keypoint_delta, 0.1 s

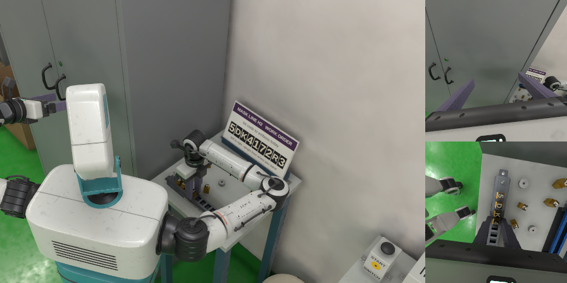R 0 1361 1066, 0 100 -1, 69 0 72, 30. L -404 1001 1134, 57 37 73, 81 -34 -47, 128. Base. Camera 1405, 4 72 70, 100 -5 0

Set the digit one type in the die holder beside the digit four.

R501483499500500501501500500 L500500500 B500500500
